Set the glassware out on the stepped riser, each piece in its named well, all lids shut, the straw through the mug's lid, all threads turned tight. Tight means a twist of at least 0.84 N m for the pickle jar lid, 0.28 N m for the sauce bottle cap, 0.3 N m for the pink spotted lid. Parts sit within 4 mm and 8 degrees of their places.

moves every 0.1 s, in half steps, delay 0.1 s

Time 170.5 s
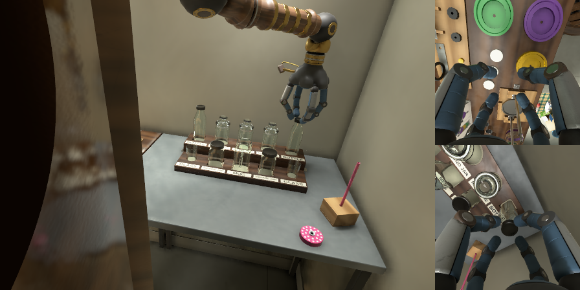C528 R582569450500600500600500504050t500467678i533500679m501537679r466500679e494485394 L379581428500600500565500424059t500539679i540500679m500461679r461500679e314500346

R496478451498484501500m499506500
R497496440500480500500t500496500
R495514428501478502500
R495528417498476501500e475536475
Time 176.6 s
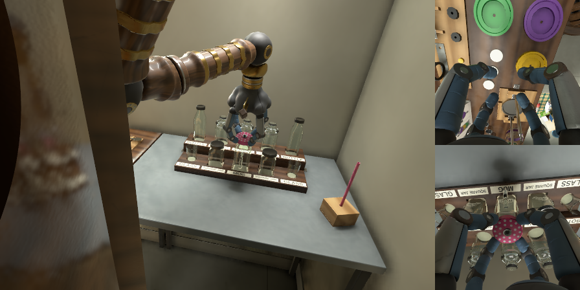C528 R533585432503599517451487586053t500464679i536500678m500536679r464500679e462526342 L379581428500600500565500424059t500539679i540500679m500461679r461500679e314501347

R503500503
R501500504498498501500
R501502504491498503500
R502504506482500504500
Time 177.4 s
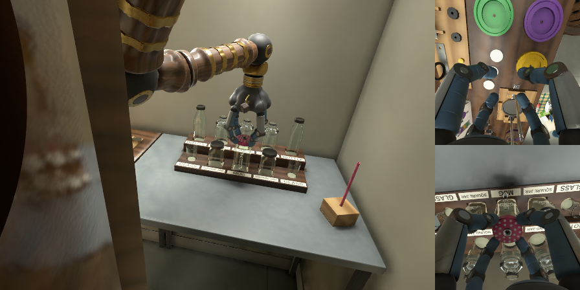C528 R533587434500600502450498587053t500464679i536499678m500536679r464500679e467522352 L379581428500600500565500424059t500539679i540500679m500461679r461500679e314501347

R501502496
R501504496
R501504497
hold
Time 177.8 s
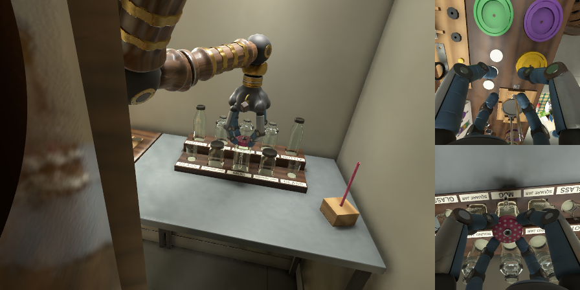C528 R533588433500600500450500587053t500464678i537500679m500536679r464500679e467522352 L379581428500600500566500424059t500539679i540500679m500461679r461500679e314501347

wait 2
R501504497t500505498i495500498m499491496r507501497
R501506497t500504499i497500499m499492497r506501498
R503508495t500503499m499493497r505501498
R501510496i498500500m500494498r504501499
Rt500502499m500495498
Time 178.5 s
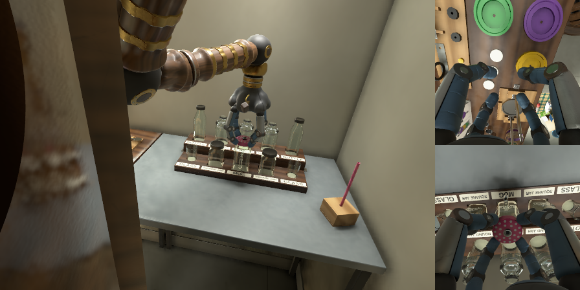C528 R533588434500600500450500587053t500464678i537500678m500537679r463500679e468522352 L379581428500600500565500424059t500539679i540500679m500461679r461500679e314501347

Ri499500500r503501499
R501508496t500501500
Rm500496499
R501506496501506502500t500503500i496500499m500494499r505500499e496492508
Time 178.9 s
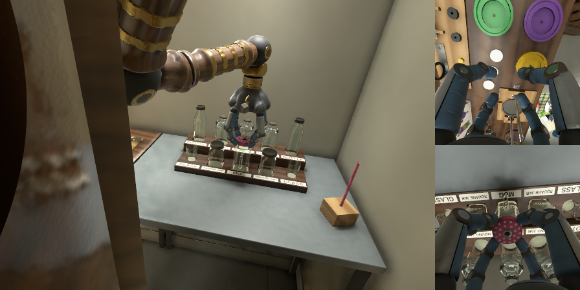C528 R533588434500600500450500587054t500463678i537500679m500537679r463501679e468522352 L379581428500600500565500424059t500539679i540500679m500461679r461500679e314501347

R501506496501536502500t500504498i495500498m500493498r506500498e487478517
R501504496498570501500
R501504496498592501500t500504498e473454532
R501504497498604501500r506499498
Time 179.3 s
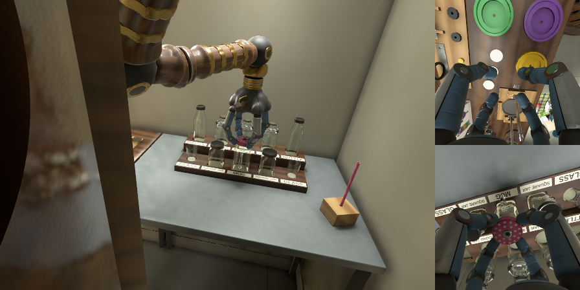C528 R533589433500600500474499597054t500463678i536500678m500537679r463501679e465518355 L379581428500600500565500424059t500539679i540500679m500461679r461500679e314500347

R501504497498608501500
R501504497498606501500e476446535
R501504496500606500500
R501504496500606500500
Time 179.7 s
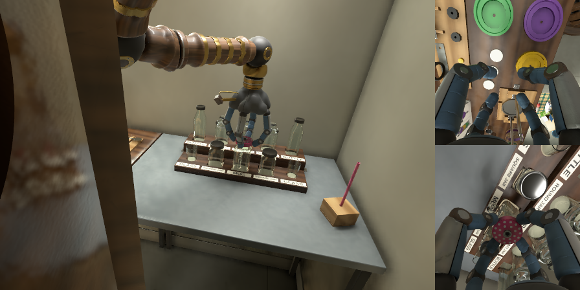C528 R533589434499600500550500587054t500463678i537499678m500536679r463501678e458507362 L379581428500600500566500424059t500539679i540500679m500461679r461500679e314501347

R499504496498604501500e488448534
R499504498498604501500
R499504498498606501500
R501502497498606501500i495502498r505498499e498452530
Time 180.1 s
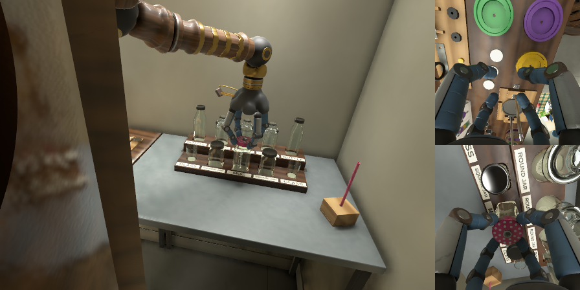C528 R533589433500600500594500535054t500463678i537499678m501536679r463501678e455496368 L379581428500600500565500424059t500539679i540500679m500461679r461500679e314501347

R501504497500604500500
R501504496500600500500
R499502496500600500500e503458527
R499502498500600500500
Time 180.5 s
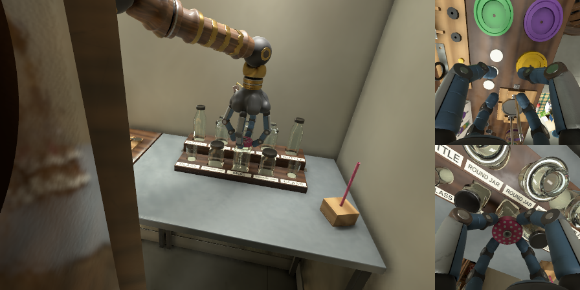C528 R533589433500600500587500451054t500463678i537500678m500536679r463500679e454487374 L379581428500600500565500424059t500539679i540500679m500461679r461500679e314500347

R499504498500596500500
R501502497500584500500
R501502497500566500500e508476516
R501502497500536500500
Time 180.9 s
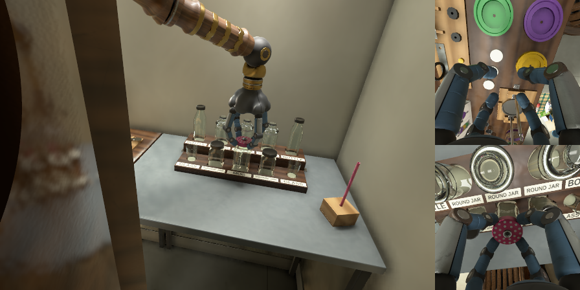C528 R533589433500600500535500406054t500463678i537500678m500536679r463500679e454479378 L379581428500600500565500424059t500539679i540500679m500461679r461500679e314501347

hold
hold
Ri496501499m499494499
R499500498t500502499i498500499m500497499r502499499
Rt500499500i501500500m500500499r499500500
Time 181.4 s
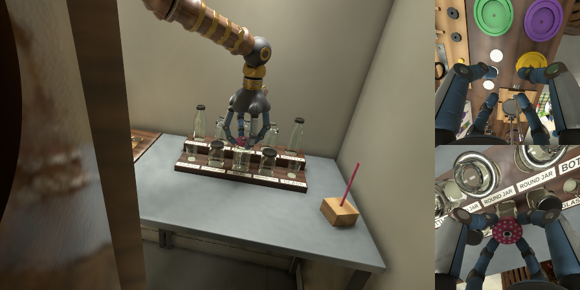C528 R533589433500600500520500402054t500463678i537500678m500536679r463500679e455477379 L379581428500600500565500424059t500539679i540500679m500461679r461500679e314500347

R501500497500494500500t500499500m500501500
R501500497500464500500t500498500i502500500m500502500r498500500
R501500497501432502500t500498500i502500500m500502500r498500500
R501498497501412502500t500498500i502500500m500502500r497500500e499530485
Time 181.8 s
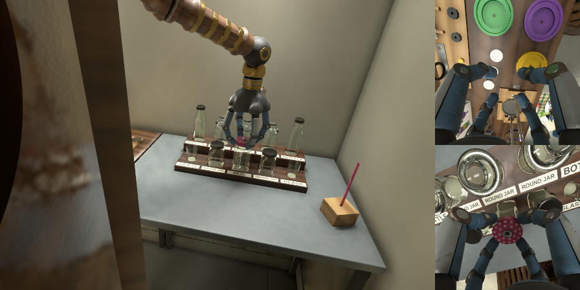C528 R533589434500600500531499405057t500461678i539500678m500538679r462500679e454478378 L379581428500600500565500424059t500539679i540500679m500461679r461500679e314500347

R503498497502404499500t500499500r498500500
R501500497502402499500m500502500r498500500
R501500497501402502500t500499500i501500500m500502500e504540482
R501500497501402502500m500502500
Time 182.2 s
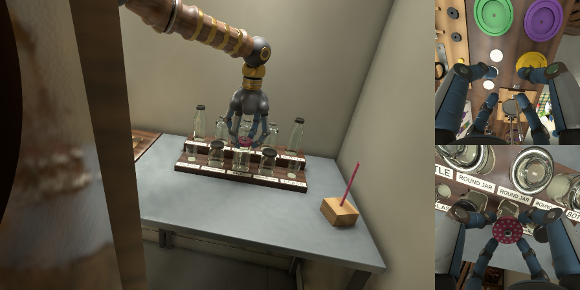C528 R533589433501600500585500447061t500459678i540500678m500540679r459500679e453486374 L379581428500600500566500424059t500539679i540500679m500461679r461500679e314501347

R504500499500400500500
R503500497500398500500e511544477
R501500497501396502500
R501500497501396502500
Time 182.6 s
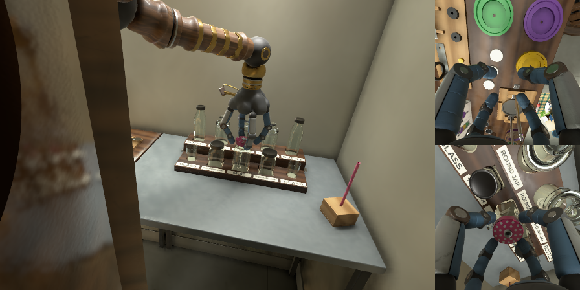C528 R533589433500600500599500511063t500459679i541500679m500541679r459500679e455496368 L379581428500600500566500424059t500539679i540500679m500461679r461500679e314500347

R503500497500398500500e517548475
R502500499501398502500
R502500499501398502500
R503500497502396499500e525548473
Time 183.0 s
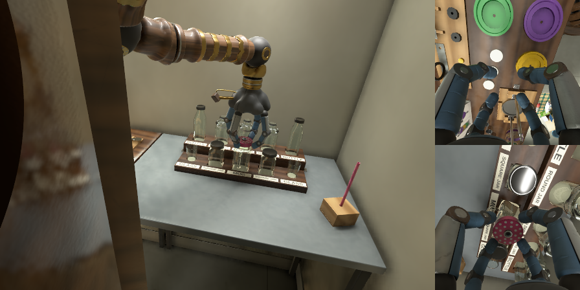C528 R533589433500600500563500578064t500459679i541500679m500542679r459500679e458506362 L379581428500600500565500424059t500539679i540500679m500461679r461500679e314500347

R503498497503394501500
R501498497501398502500
R503500497500412500500e531540479
R501500497500434500500
